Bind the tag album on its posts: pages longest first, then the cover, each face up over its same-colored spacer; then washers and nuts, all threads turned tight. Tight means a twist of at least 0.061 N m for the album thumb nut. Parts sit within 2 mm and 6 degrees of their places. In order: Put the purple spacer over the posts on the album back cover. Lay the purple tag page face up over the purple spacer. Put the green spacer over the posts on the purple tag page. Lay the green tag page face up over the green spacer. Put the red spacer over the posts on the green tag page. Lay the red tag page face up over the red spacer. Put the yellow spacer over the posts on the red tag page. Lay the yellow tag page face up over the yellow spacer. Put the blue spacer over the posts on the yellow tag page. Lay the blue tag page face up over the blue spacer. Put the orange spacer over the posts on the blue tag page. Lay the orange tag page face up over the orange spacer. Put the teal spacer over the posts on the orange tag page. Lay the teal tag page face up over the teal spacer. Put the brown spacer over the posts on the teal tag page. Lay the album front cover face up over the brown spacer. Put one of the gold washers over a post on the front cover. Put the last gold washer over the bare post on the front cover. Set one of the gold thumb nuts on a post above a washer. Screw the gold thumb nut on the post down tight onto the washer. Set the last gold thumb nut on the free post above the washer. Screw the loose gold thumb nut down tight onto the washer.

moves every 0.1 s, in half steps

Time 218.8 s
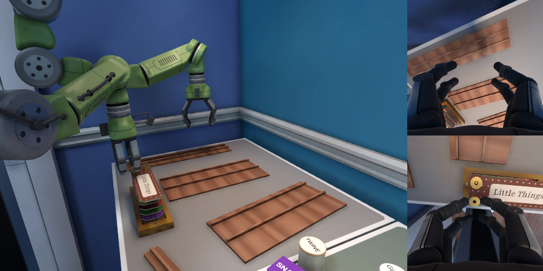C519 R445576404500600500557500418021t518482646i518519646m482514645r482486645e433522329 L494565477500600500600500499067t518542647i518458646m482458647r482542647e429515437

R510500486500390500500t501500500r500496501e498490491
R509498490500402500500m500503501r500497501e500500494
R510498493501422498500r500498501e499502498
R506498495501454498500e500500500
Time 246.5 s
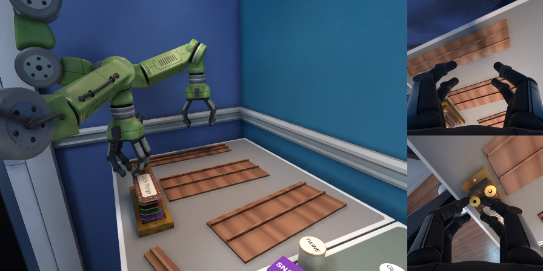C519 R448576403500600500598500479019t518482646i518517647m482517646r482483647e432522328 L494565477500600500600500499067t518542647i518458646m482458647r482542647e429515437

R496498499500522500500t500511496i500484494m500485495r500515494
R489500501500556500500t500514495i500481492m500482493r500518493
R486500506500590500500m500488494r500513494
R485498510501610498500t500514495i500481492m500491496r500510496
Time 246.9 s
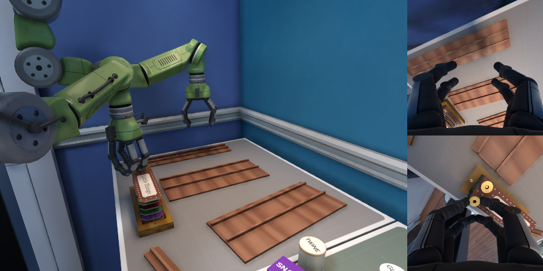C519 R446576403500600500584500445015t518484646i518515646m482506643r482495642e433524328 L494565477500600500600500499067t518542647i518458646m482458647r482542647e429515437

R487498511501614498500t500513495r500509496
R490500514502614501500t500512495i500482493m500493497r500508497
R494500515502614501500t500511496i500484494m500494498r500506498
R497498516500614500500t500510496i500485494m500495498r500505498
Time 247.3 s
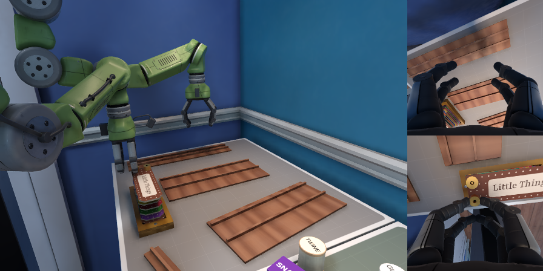C519 R444576406500600500518500402015t518485646i518515646m482507643r482495643e433528331 L494565477500600500600500499067t518542647i518458646m482458647r482542647e429515437

R500500515500610500500t500509496i500486495m500496498r500504498
R502500513500598500500t500509497i500488496m500497499r500503499
R504500509500578500500t501508497i500489496m500498499r500502499
R503498503500546500500
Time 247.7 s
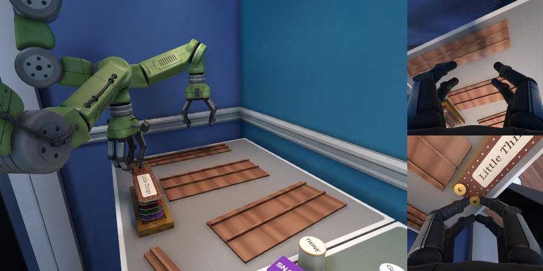C519 R445576409500600500451500413015t518484646i518515646m482507644r482494643e433531335 L494565477500600500600500499067t518542647i518458646m482458647r482542647e429515437

R502498499500518500500t500507497i500489496m500498499r500501499
R501500498m500499499e501494498
Rr500501500
Rt500508497i500488496m500497499r500502499
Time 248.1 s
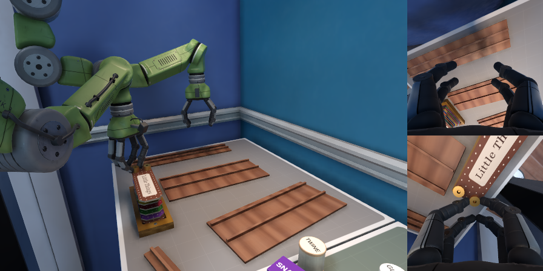C519 R445576410500600500444500417015t518484646i518515646m482508643r482494643e434531336 L493565477500600500600500499067t518542647i518458646m482458647r482542647e428515437

Rt500509497i500487495m500496499r500504499
Rt500510497i500486495m500495498r500505498
Rt500506498i500491497m500497499r500503499
Rt500501500i500498500m500500499r500500499
R499498498500496500500t500499500i500501500m500501500r500499500
R499498496500488500500t500498500i500501500m500502500r500498500
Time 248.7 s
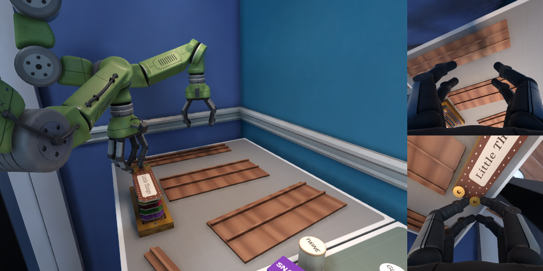C519 R445576410500600500445500416017t518483647i518517647m482508643r482493643e434531336 L494565477500600500600500499067t518542647i518458646m482458647r482542647e428515437

R498500493502472501500t500498499i500502499m500502500r500497500
R495500488502436501500m500502500
R494500484500404500500i500501500
R497498482500390500500m500506502r500494502
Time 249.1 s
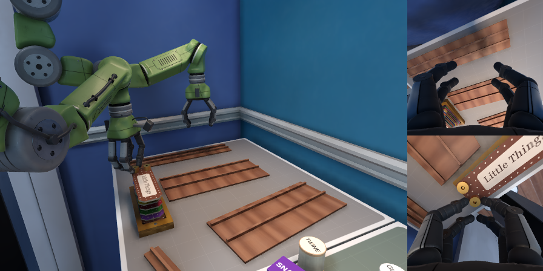C519 R444576408500600500483500401021t518481646i518518646m482510643r482491643e433529333 L494565477500600500600500499067t518542647i518458646m482458647r482542647e428515437

R501498482500388500500t500500501m500507503r500492503
R504500480500386500500m500507502
R507500483501386498500r500495502
R508500486501386498500m500503501r500497501
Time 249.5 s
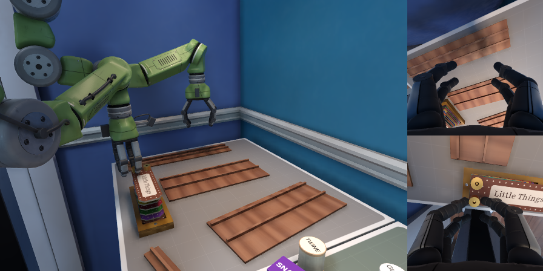C519 R445576404500600500559500420021t518481647i518518647m482517646r482483646e433525329 L494565477500600500600500499067t518542647i518458646m482458647r482542647e428515437

R512498487500392500500
R511498491500406500500
R508500494500428500500
R504500495500460500500
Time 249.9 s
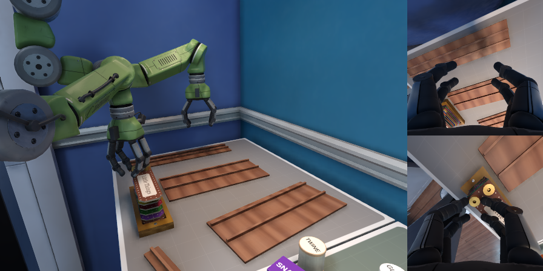C519 R448576403500600500596500474021t518481647i518518647m482519647r482482646e432522328 L494565477500600500600500499067t518542647i518458646m482458647r482542647e428515437

R501500498500486500500
hold
hold
R499498498t500504500i500496500m500496500r500504500
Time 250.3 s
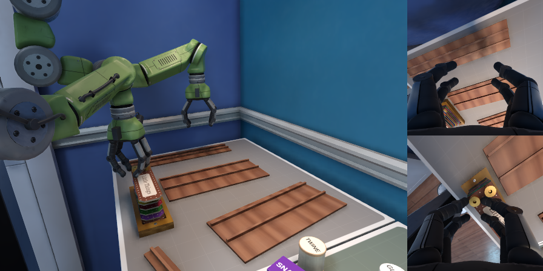C519 R448576403500600500598500480021t518481647i518518647m482519647r482482646e432522328 L494565477500600500600500499067t518542647i518458646m482458647r482542647e428515437

R499498498500504500500t500503499i500496499m500496499r500504499
R498498499500510500500t500508497i500489496m500489496r500511496
R496500499500522500500t500512495i500484493m500484493r500516493
R491500502501556498500t501514495i500482492m500483493r500516493
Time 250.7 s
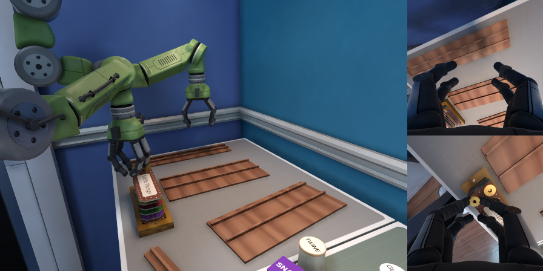C519 R448576403500600500596500472014t518485646i518515646m482509643r482492643e432522328 L494565477500600500600500499067t518542647i518458646m482458647r482542647e428515437

R486498504501590498500i500482492
R485498508500610500500i500482493
R487498511502614501500t500512495i500484493m500493497r500507497
R490500514502614501500t500511496i500486495m500495498r500505499
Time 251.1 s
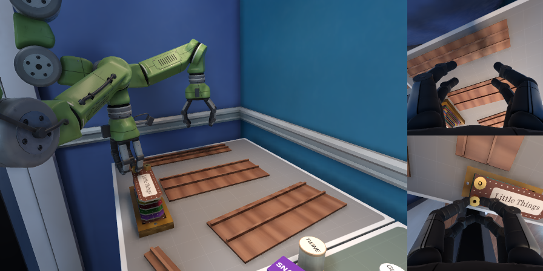C519 R445576405500600500555500416013t519485646i518514646m482506643r482494642e433526329 L494565477500600500600500499067t518542647i518458646m482458647r482542647e428515437

R492500514500612500500t500510496i500487495m500496499r500504499
R497500516500614500500t500509497i500488496m500497499r500503499
R500500515500612500500t500508497i500490496m500498499r500502499
R503498511500598500500t500507497i500491497m500499500r500501500
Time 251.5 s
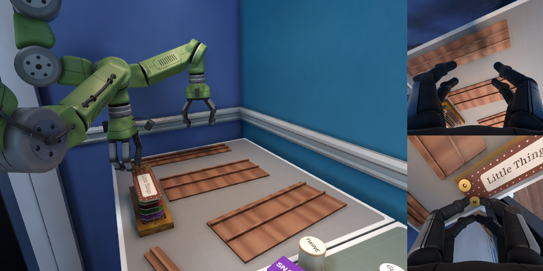C519 R444576408500600500479500402014t518485647i518515646m482506643r482494643e433530333 L493565477500600500600500499067t518542647i518458646m482458647r482542647e428515437

R504498509500578500500t500506497i501492497m500501500r500499500
R503498503500546500500t500506498i501493498r500499501
R500500500500518500500m500501500
Rt500507498i501491497m500499500r500501500
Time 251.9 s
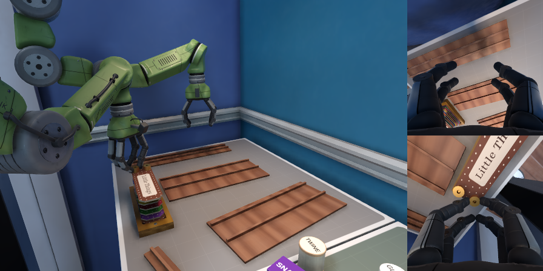C519 R445576410500600500444500417015t518484647i518515646m482508643r482492644e434531336 L494565477500600500600500499067t518542647i518458646m482458647r482542647e428515437

Ri501491497r500502499
Rt500505498i501493498r500501499
Rt500502499i500498499m500500499r500499500
R501498496500496500500t500499500i500501500m500501500
R499498496500490500500t500499500i500501500m500502500r500498501
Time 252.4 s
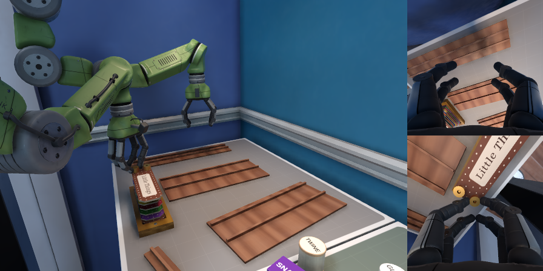C519 R445576410500600500446500416017t518484647i518516646m482508643r482492644e434531336 L494565477500600500600500499067t518542647i518458646m482458647r482542647e428515437

R498500493502478501500t500498500i500502500m500503501r500497501
R495500490502444501500t500497500i500502500m500504501
R494500484500410500500m500503500r500497500
R497498482501390498500t500499500m500504501r500495501
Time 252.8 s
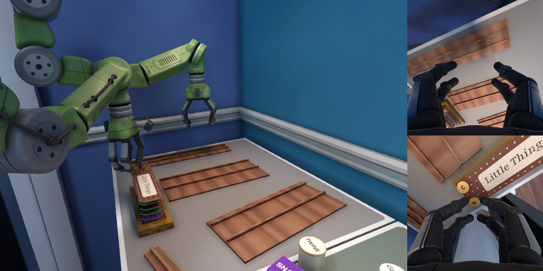C519 R445576407500600500489500401022t518481647i518518647m482511644r482489644e433530333 L494565477500600500600500499067t518542647i518458646m482458647r482542647e428515437

R499498481500386500500m500505501r500494501
R503498482500386500500m500506502r500494502
R507500483500388500500
R509500484501388498500m500503501r500497501
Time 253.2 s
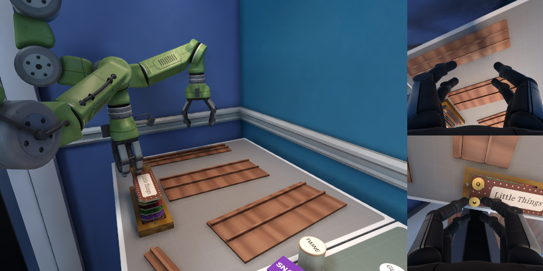C519 R446576404500600500564500423022t518481647i518519647m482517646r482483646e433526330 L494565477500600500600500499067t518542647i518458646m482458647r482542647e428515437

R510500486501390498500m500502501
R511498491500402500500
R510498495500420500500
R506500495500454500500
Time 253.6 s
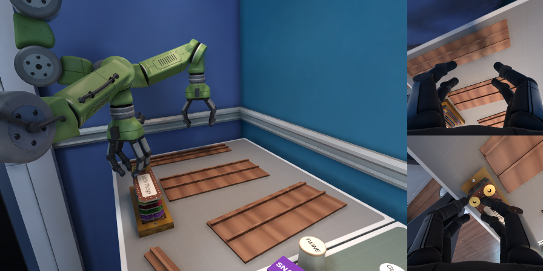C519 R448576403500600500597500477022t518481647i518519647m482519647r482482647e432523328 L494565477500600500600500499067t518542647i518458646m482458647r482542647e428515437

R501500496500482500500
hold
hold
Rt500503500i500497500m500497500r500503500
R498500499500504500500t500503499i500497499m500497499r500503499
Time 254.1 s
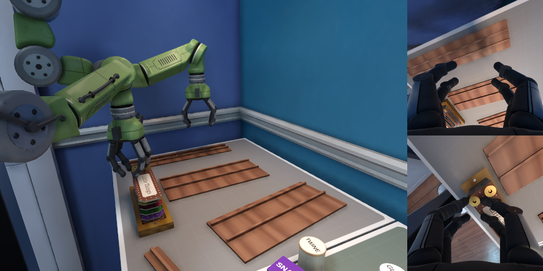C519 R448576403500600500598500480020t518482647i518517647m482517647r482483647e432523327 L494565477500600500600500499067t518542647i518458646m482458647r482542647e428515437

R498500499500510500500t500507498i500490497m500490497r500509497
R496498499500522500500t500511496i500484494m500484494r500516494
R491498502501556498500t500514494i500481492m500482492r500518492e499498502 Le500502500
R486500504500592500500m500488495r500512495
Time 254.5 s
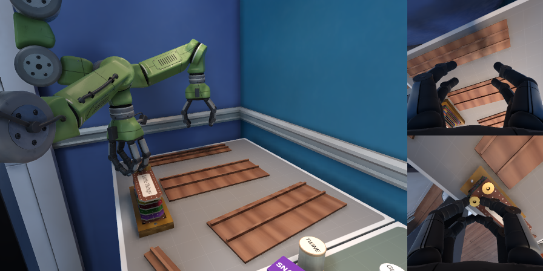C519 R447576403500600500588500453015t518484646i518515646m482506642r482494642e432523328 L494565477500600500600500499067t518542647i518458646m482458647r482542647e428515437

R483500508500610500500t500514494i500481492m500491496r500509496
R487498511500614500500t500514495
R490498514500614500500
R494500515500614500500
